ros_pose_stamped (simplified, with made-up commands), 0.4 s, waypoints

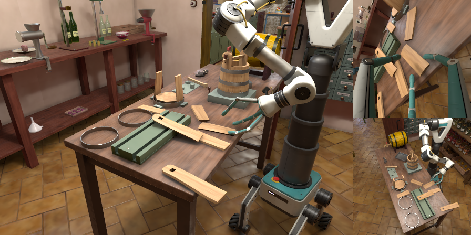R 447 -144 44, 31 -73 -61, -24 56 -79, 74, tips 0 -44 199, 38 22 200, -38 22 200. Base. Camera 1208 361 517, -61 -66 -45, -73 68 0
pose: {position: {x: 0.4467, y: -0.1443, z: 0.0441}, orientation: {x: -0.178, y: 0.880, z: -0.432, w: 0.087}}
gripper: {position: 0.0743}
thumb: {thumb_x: 0.0000, thumb_y: -0.0437, thumb_z: 0.1993}
index: {index_x: 0.0379, index_y: 0.0216, index_z: 0.1998}
middle: {middle_x: -0.0376, middle_y: 0.0217, middle_z: 0.1997}
base: {forward: 0.0000, left: 0.0000, turn_left: 0.000}

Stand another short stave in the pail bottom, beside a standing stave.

pose: {position: {x: 0.4462, y: -0.1421, z: 0.0239}, orientation: {x: -0.178, y: 0.880, z: -0.431, w: 0.087}}
gripper: {position: 0.0511}
thumb: {thumb_x: 0.0000, thumb_y: -0.0308, thumb_z: 0.1993}
index: {index_x: 0.0263, index_y: 0.0154, index_z: 0.1998}
middle: {middle_x: -0.0260, middle_y: 0.0154, middle_z: 0.1997}
base: {forward: 0.0001, left: 0.0001, turn_left: 0.000}
